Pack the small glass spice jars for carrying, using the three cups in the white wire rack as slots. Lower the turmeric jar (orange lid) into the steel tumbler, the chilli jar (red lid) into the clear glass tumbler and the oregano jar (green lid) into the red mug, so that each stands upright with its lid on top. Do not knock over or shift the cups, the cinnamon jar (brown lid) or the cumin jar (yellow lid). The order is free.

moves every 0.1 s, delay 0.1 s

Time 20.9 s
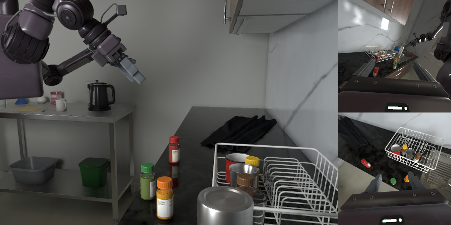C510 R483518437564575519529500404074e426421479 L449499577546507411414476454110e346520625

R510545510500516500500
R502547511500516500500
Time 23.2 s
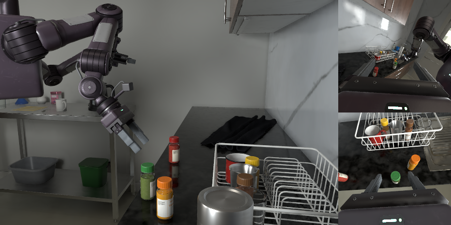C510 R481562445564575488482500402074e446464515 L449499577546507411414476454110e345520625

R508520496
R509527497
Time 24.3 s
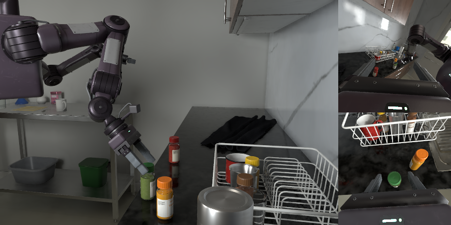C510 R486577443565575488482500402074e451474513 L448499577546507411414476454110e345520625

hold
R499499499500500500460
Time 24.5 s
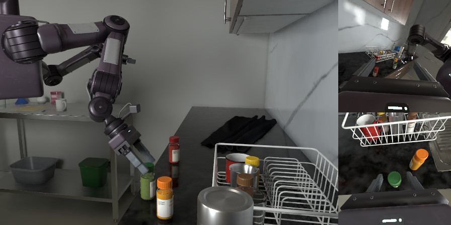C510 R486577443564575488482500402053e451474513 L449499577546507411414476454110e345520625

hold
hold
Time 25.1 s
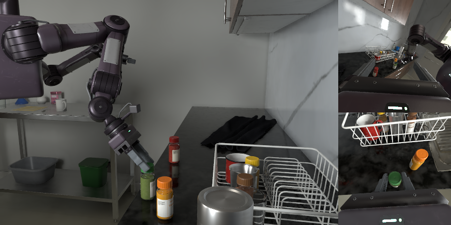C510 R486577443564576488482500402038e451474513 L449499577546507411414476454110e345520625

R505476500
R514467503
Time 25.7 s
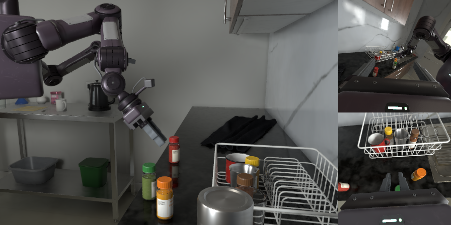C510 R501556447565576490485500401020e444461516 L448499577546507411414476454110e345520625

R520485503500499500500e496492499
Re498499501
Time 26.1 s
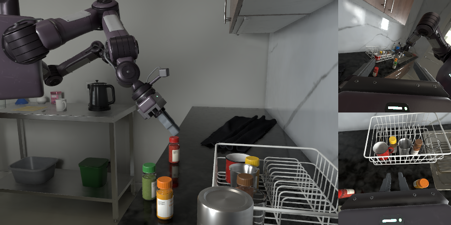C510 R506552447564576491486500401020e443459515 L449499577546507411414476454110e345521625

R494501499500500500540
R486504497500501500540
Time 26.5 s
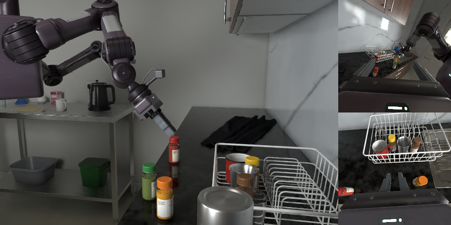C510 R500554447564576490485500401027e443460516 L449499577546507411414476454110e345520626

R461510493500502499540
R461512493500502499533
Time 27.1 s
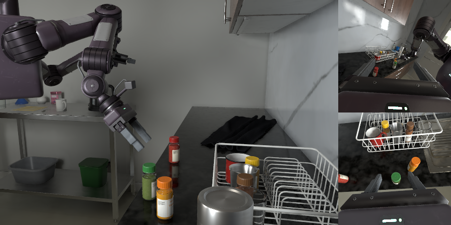C510 R483561444565575488482500402074e446464515 L448499577546507411414476454110e345520626

hold
hold
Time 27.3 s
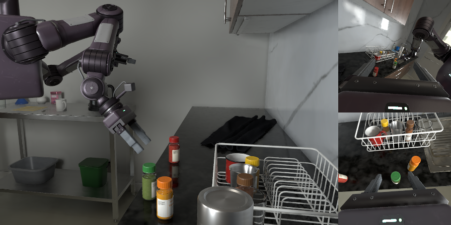C510 R483562444565575488482500402074e447464515 L449499577546507411414476454110e345520626

R503509498
R507520497
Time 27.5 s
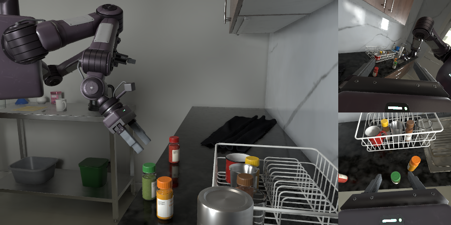C510 R484563444565575488482500402074e447466515 L448499577546507411414476454110e345520625

R509527496
R508527496500501500500
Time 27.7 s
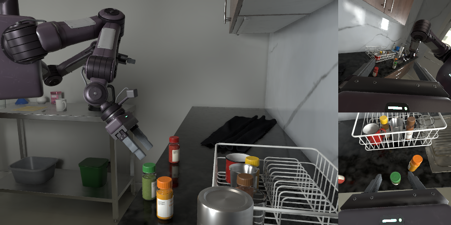C510 R486569444565575488482500402074e449470514 L448499577546507411414476454110e345520626

R505522498
R502516498
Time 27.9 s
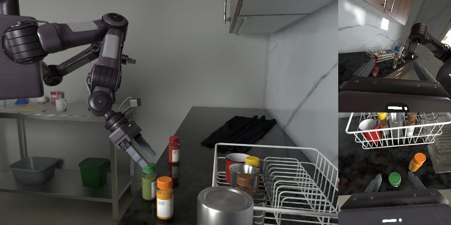C510 R487575443564575488481500402074e450473514 L449499577546507411414476454110e345520626

R500508499
hold
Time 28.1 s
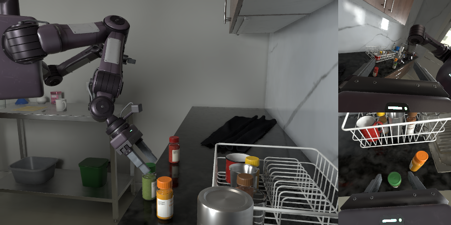C510 R488577443565575488481500402074e451475513 L449499577546507411414476454110e345520626

hold
R499499499500500500460
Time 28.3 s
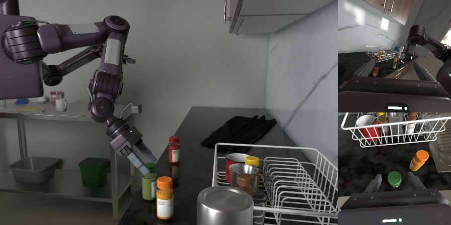C510 R488577443565575488481500402074e451474513 L448499577546507411414476454110e345520626

R500499499500500500460
R500499499500500500460
hold
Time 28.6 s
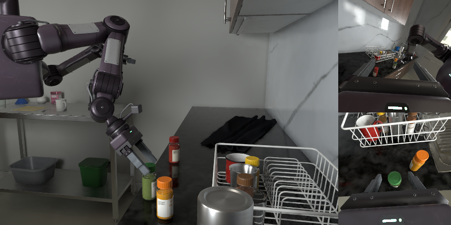C510 R488577443565575488481500402072e451474513 L448499577546507411414476454110e345520626

R499499499500500500460
R499499499501500500470
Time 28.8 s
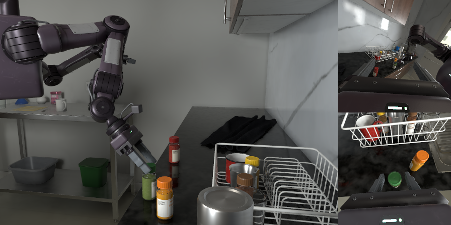C510 R488577443565575487481500402043e451474513 L448499577546507411414476454110e345520626

hold
hold
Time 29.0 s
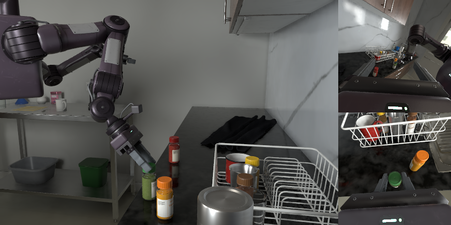C510 R488577443565575488481500402039e451475513 L448499577546507411414476454110e345520626

hold
hold
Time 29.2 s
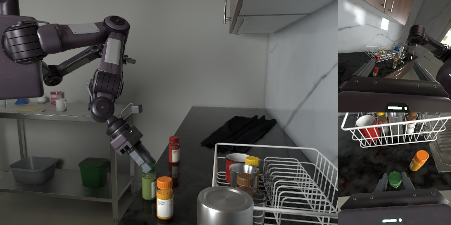C510 R488577443564575488481500402038e451475513 L448499577546507411414476454110e345520626

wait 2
R500488499
R503476500
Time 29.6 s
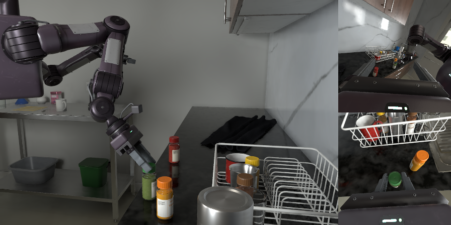C510 R488576443564576488481501402038e451474514 L449499577546507411414476454110e345520626

R510464502500499500500e489477504
R518457504500498500500e487471502
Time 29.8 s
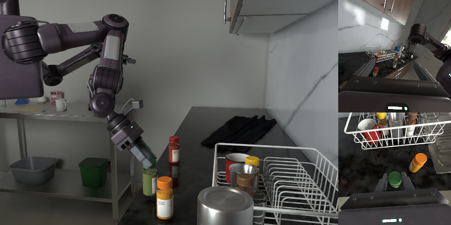C510 R489570443564576488481500402038e449469514 L449499577546507411414476454110e345520625

R526457506500497500500e485472503
R533461507500497499500e486477503
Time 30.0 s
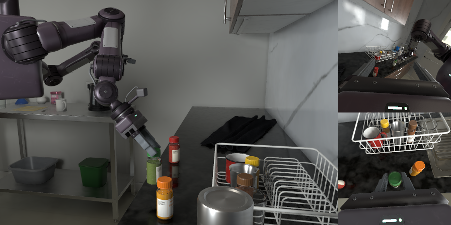C510 R494561445564576489483500401038e446463515 L448499577546507411414476454110e345521626

R539466509500497499500e489484502
R543470510500497500500e493489501
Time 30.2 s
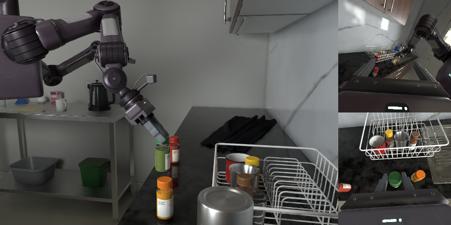C510 R502553446565576491485500401038e443459515 L448499577546507411414476454110e345520626

R545475510500498500500e498494498
R546479511500498499500e502497496
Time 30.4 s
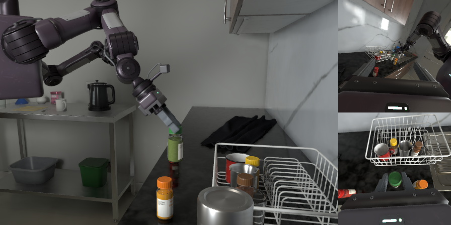C510 R512546449565576492488500401038e443457514 L449499577546507411414476454110e345520626

R547484511500497499500
R548487511500497499500
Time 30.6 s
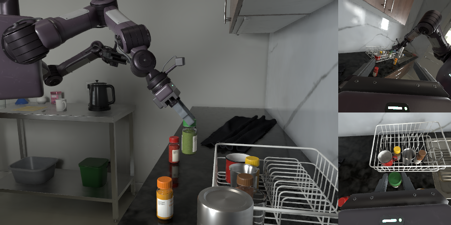C510 R523543451565576493489500401038e444457513 L449499577546507411414476454110e345520626

R549492511500497499500
R549498512
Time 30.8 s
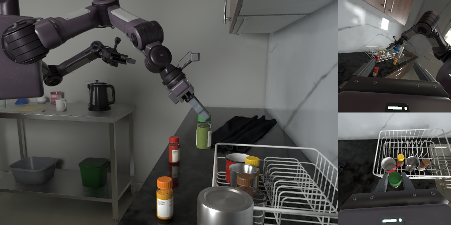C510 R534540453565576495492500400038e447458510 L449499577546507411414476454110e345520625

R547505511500498500500
R542509510500497500500
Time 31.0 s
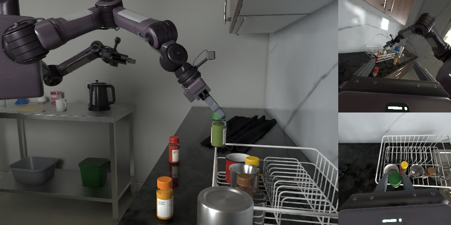C510 R545541456565576495493500400038e452461507 L449499577546507411414476454110e345520625

R530510507e516512485
R518509505
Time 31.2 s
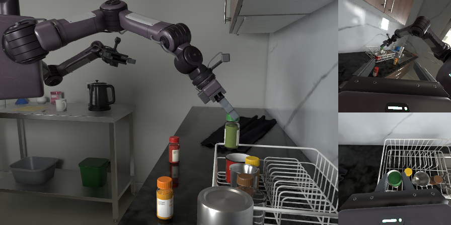C510 R554543457565576497495500400038e455464503 L449499577546507411414476454110e345520625

R507504502
hold
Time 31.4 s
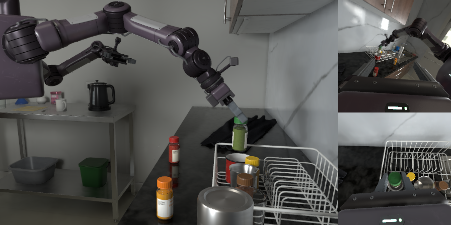C510 R558545458565576497495500400038e456465502 L449499577546507411414476454110e345520625

hold
hold
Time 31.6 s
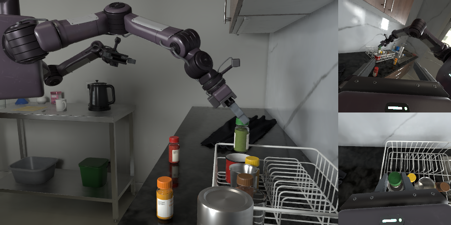C510 R558545458565576497495500400038e456465502 L449499577546507411414476454110e345520625

hold
hold
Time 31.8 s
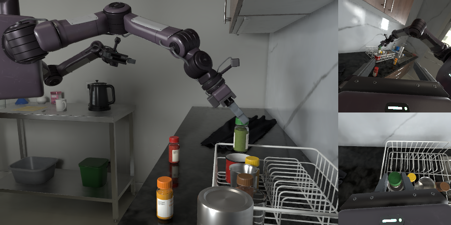C510 R558545458565576497495500400038e456465502 L449499577546507411414476454110e345520625

R498499501
hold
hold
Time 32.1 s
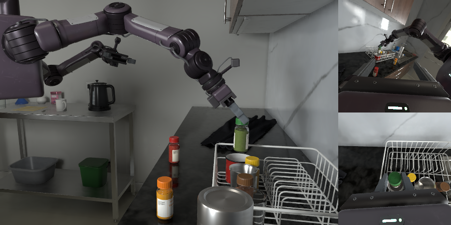C510 R558546459565576497495500400038e456465502 L449499577546507411414476454110e345520625

hold
R498508501
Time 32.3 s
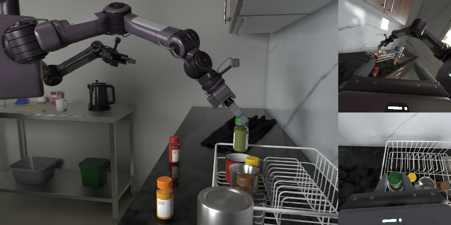C510 R558545459565576497495500400038e456465502 L449499577546507411414476454110e345520625

R497519502
R497526501
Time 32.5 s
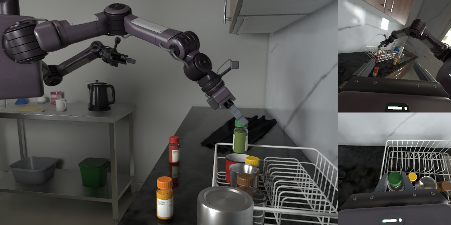C510 R557550459565576497495500400038e457467503 L448499577546507411414476454110e345520625

R498529500
R499530499
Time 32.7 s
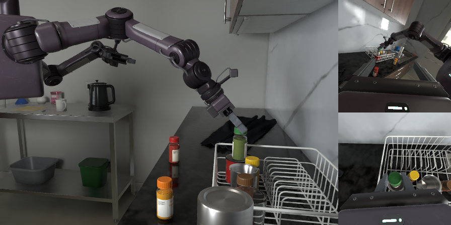C510 R557556459565576497495500400038e458471503 L449499577546507411414476454110e345520625

R498528500
R498522500
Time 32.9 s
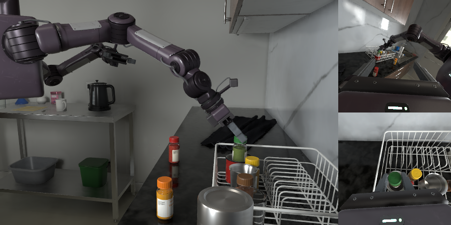C510 R557563459565576497495500400038e459475502 L449499577546507411414476454110e345520625

R498515499
R498511500
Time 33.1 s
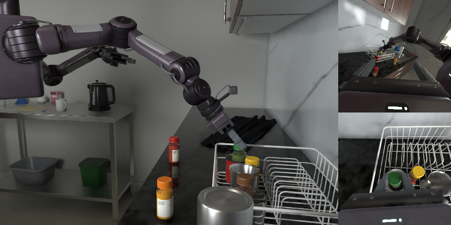C510 R557567459565576497495500400038e460477502 L449499577546507411414476454110e345520625

R498508500
R498505500
